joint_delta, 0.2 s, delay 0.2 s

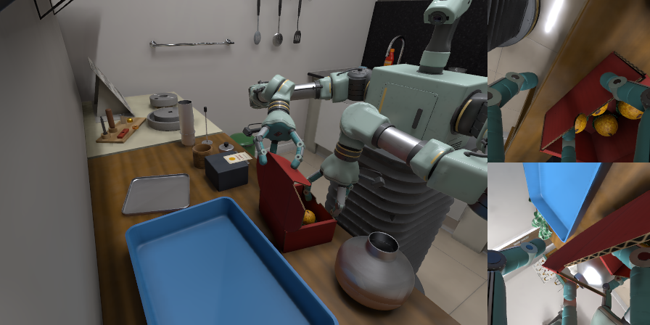R joints 77 38 -66 114 -131 65 58, 562 -13 179, 49 68 -55, -84 19 -51, 68, tips 0 -39 147, 39 17 147, -37 23 147. L joints 88 26 -85 119 -133 111 115, 433 58 58, 12 -7 -99, 51 86 0, 82, tips 0 49 146, 42 -24 147, -42 -24 147. Torso joints 276. Base. Camera 913 429 503, -44 -75 -50, -87 50 2

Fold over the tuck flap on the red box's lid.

R527492546471545561594494t500501500i494503500m506498499 L503491507499491521551498t500500501i501500499m504500500 B500500500
